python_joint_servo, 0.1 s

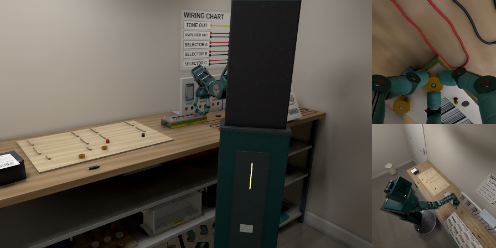R joints -34 32 76 -33 -85 -125, 531 235 58, 0 1 -100, -91 42 1, 17, tips 0 -17 151, 14 8 151, -15 9 151. Torso joints 743. Base. Camera -1162 88 503, 95 14 -29, 15 -99 2
arm.servo_j([-0.596, 0.550, 1.323, -0.579, -1.485, -2.175])
arm.gripper.move(0.017)
arm.move_thumb(0.000, -0.017, 0.151)
arm.move_index(0.014, 0.008, 0.151)
arm.move_middle(-0.015, 0.009, 0.151)
torso.move(0.743)
base.move(0.000, 0.000, 0.000)

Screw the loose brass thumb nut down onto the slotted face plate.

arm.servo_j([-0.621, 0.663, 1.115, -0.702, -1.692, -1.757])
arm.gripper.move(0.018)
arm.move_thumb(0.000, 0.009, 0.135)
arm.move_index(-0.018, -0.011, 0.125)
arm.move_middle(0.019, -0.011, 0.123)
